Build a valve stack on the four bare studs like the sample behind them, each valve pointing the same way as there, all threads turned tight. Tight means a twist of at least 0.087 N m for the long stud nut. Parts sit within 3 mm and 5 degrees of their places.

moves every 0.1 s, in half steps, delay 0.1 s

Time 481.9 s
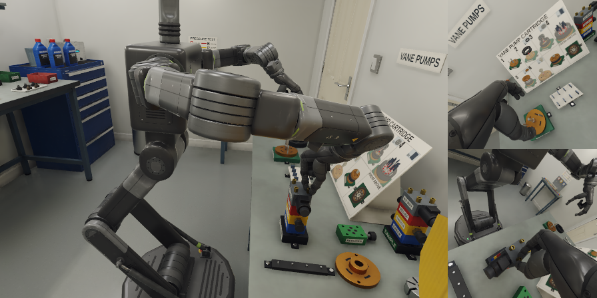C524 R562589390500600501465499594001t514535624i517557627m506545563r490543556l478542551e505525342 L570570505500600500401500511073t515497625i523410626m506409626r490460566l478461559e526528585

R500496502500478500500t501498499i500502499
R500496502500470500500t501495500i499507499m500500502r500499504l500499503e523494516
R498498500498464500500t500496501m500499507
R498498501498462500500t500498501i499503500m500500505r500498507l501498506
R498498501500462500500i499500500m500500503r500499504l501499503
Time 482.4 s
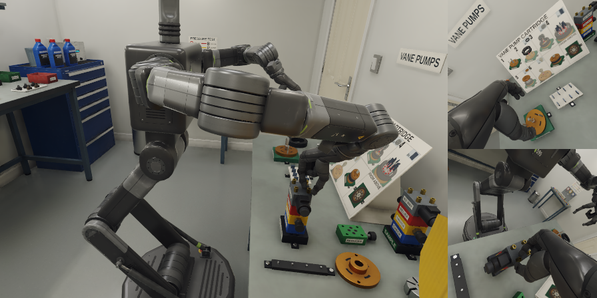C524 R562589390500600500445500584009t515530624i516564625m506544568r490542559l478541554e510524346 L570569505500600500401500511073t515497625i523410626m506409626r490460566l478461559e526528585

R498498501500468500500t500501500m500500502r500500502l500500503
R498498500500476500500m500500502r500500502l500500502
R498500500m500500502
R498500500500494500500m500500502r500500502
Rm500500502r500500502l501500501
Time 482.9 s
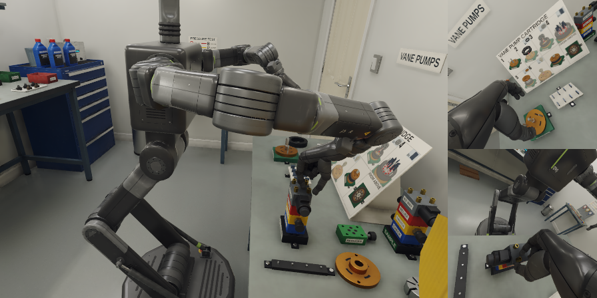C524 R562589391500600500430500571008t515531624i515563625m507544571r490541564l478540558e513525348 L571570505500600500401500511073t515497625i523410626m506409626r490460566l478461559e526528585

Rm500500502
Rm500500502
Rl500499501
Rm500500502
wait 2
R496496499500504498500t500505500i500495500
R496496499500506498500
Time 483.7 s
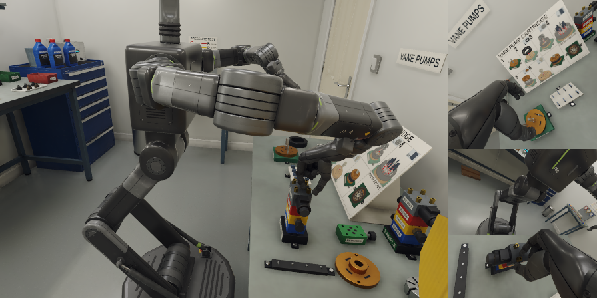C524 R562589391500600500429500570008t515531624i515563625m507544575r490541566l478539560e514525349 L570570505500600500401500511073t515497625i523410626m506409626r490460566l478461559e526528585

R498496500499506498500t500505500i501495500
R498498501500506500500t500504500i501495500
R498498501500504500500t500501500i500497500
Rt501511496i502488495m500500498r500500499l501501499
Rt502522491i504479490m500500497r500500497l501500497
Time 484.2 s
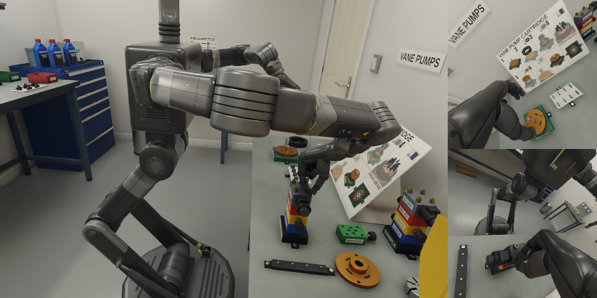C524 R562589391500600500432500574000t515536625i516557626m507544574r490541565l478539559e512525347 L570570505500600500401500511073t515497625i523410626m506409626r490460566l478461559e526528585

Rt504530486i506472485m500500497l501500497
R498498500t503529486m500500497r500500497l501500497
Rt503529486m500500497r500500497l501501497
Ri506472486m500500497
Rm500500497r500500497l500500498
Rm500500497l500500498
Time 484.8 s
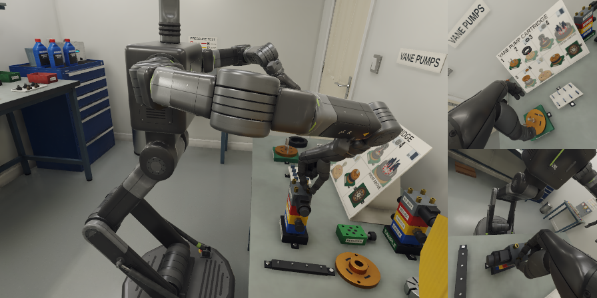C524 R562589390500600500432500574000t516538624i516556625m507544569r490540560l479540554e512525347 L570570505500600500401500511073t515497625i523410626m506409626r490460566l478461559e526528585

R498498500500502500500i506472485m500500497r500501497l500500498
R498498501500508500500e495494497
R498498501500512500500m500500497r500501498l500501499e495490497
R498496500500514500500
R498496500500514500500
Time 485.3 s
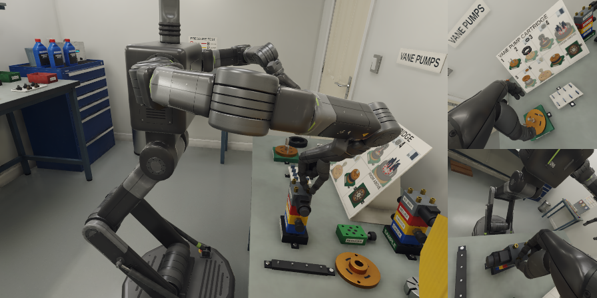C524 R562589390500600500437500577000t516538624i516556625m507544565r490541557l479540552e511523347 L570569505500600500401500511073t515497625i523410626m506409626r490460566l478461559e526528585

R498498500500514500500m500501498r500501499l500501499
R498498501500514500500
R498498501500514498500
R498496501500514498500
R498496500498514500500
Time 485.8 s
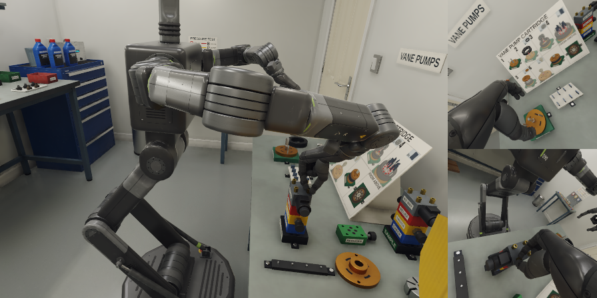C524 R562589390500600500446500584000t514538624i516556625m507545562r490542556l478542551e509524345 L570570505500600500401500511073t515497625i523410626m506409626r490460566l478461559e526528585

R498498500500514500500
R498498501500514500500
R498496501500512498500
hold
hold
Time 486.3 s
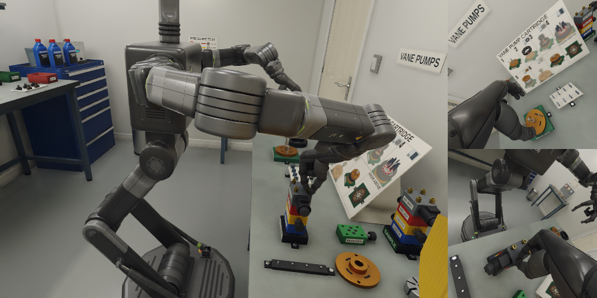C524 R562589390501600500456500590000t513538624i516556625m507545562r490542556l478542551e506524343 L570570505500600500401500511073t515497625i523410626m506409626r490460566l478461559e526528585

hold
Rt507528487i505473486r499501499
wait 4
Rt507529486
hold
R498496501
hold
hold
R498496501500504500500
R498496501500510500500t508529486
R498496501500514500500
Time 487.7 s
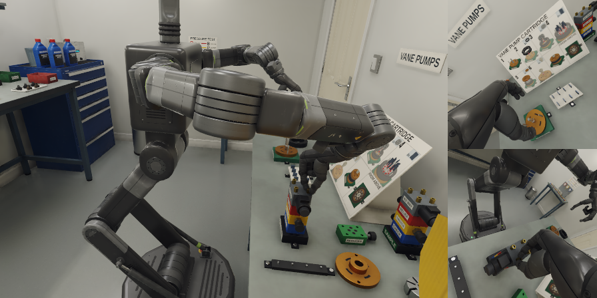C524 R562589390501600500458500591000t514538624i517556625m507545562r490543556l478542551e506524343 L570570505500600500401500511073t515497625i523410626m506409626r490460566l478461559e526528585

R498496501500514500500
R498496501500514500500
R498496501500514500500
hold
Rt510529486
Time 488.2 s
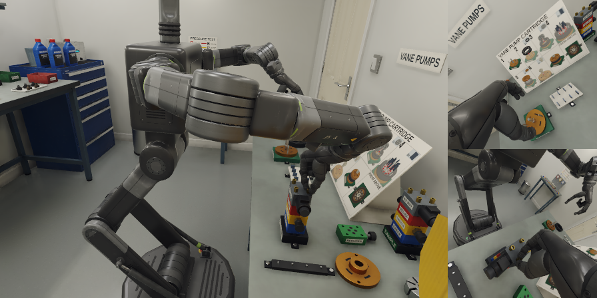C524 R562589390500600500469500595000t513538624i517556625m507545562r490543556l478542551e503524341 L570570505500600500401500511073t515497625i523410626m506409626r490460566l478461559e526528585

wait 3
R498496501500506500500
R498496501500510500500
R498496501500514500500
R498496501499514498500t511529486
R498496501499516498500
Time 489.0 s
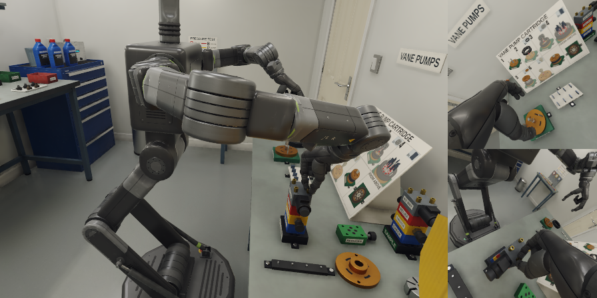C524 R562589390500600500475500597000t513537624i518555625m507545562r490543556l478542551e502525340 L570570505500600500401500511073t515497625i523410626m506409626r490460566l478461559e526528585

R498496501500514500500
R498496501500510500500
Rt513529486
hold
hold
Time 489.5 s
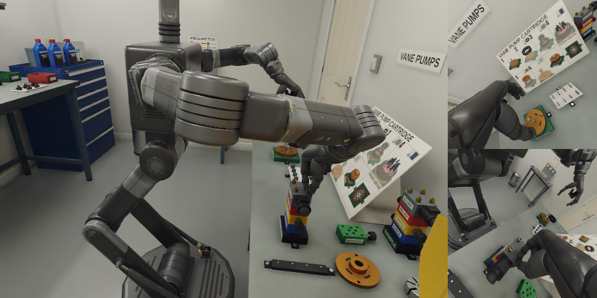C524 R562589390500600500482500598000t513537624i518555625m507545562r490543556l478542551e500525340 L570570505500600500401500511073t515497625i523410626m506409626r490460566l478461559e526528585

R498496501500500500500
Rt514530485i504474487
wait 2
R500496502500506500500
R500496502500512500500e493492496
hold
Rt515530485i505475488
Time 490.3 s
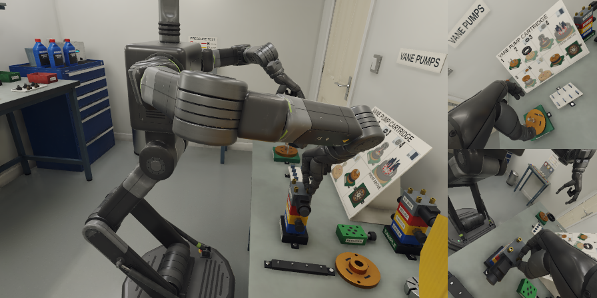C524 R562589390500600500486500599000t513537624i517556625m507545562r490543556l478542551e499524339 L570569505500600500401500511073t515497625i523410626m506409626r490460566l478461559e526527585

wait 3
R498496501t509516494i502487495
Rt499500500i500499500
Rt500499500i500501500
R498496501t501499500i500502500
Rt502499500i500502500
R498496501500498500500t501498500i499502500
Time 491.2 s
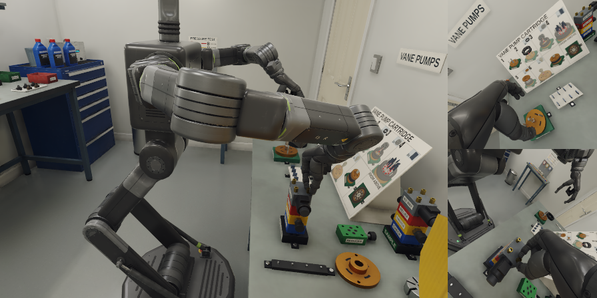C524 R562589391500600500487500599002t512535624i516558625m507545562r490543556l478542551e499524339 L570570505500600500401500511073t515497625i523410626m506409626r490460566l478461559e526528585

R498488501500490500500t502496500i499504500m500499504r500499504l500499503
R496480501500478500500t502496500r500499503
R491476502500454500500t502498500m499499508r500498507l501498506
R485476503498430500500m499500504r500499504e541490526
R476484505498412500500r500500504l500500503e550490532
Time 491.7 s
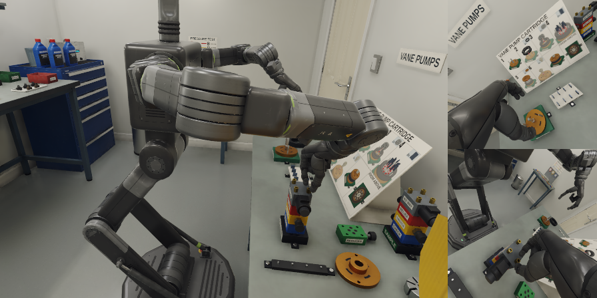C524 R561585391501600500467500594008t514530624i515562625m506544569r490541561l478540556e504523342 L570569505500600500401500511073t515497625i523410626m506409626r490460566l478461559e526528585

R472492506498406500500m500500502r500500502l500500502e549488534
R468500505500404502500r500500502e547494534
R470504503500406502500m500500502r500500502e540498530
R479514503500426502500m500500502r500500502l501500501e533500526
R487522501500452500500m500500502e524506518
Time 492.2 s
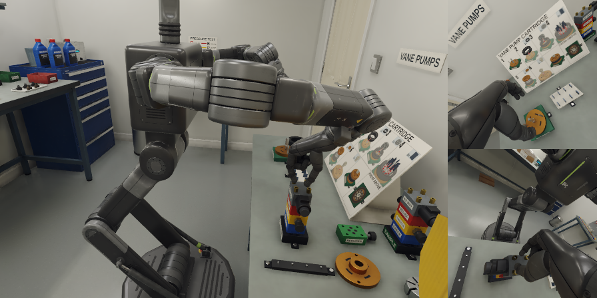C524 R554585392501600500411501545008t515530624i515563625m506544571r490541565l478539559e514522349 L571569506500600500401500511073t515497625i523410626m506409626r490460566l478461559e526528585

R494520501498474500500m500500502r500499501
R496514499500486500500m500500502
hold
hold
hold
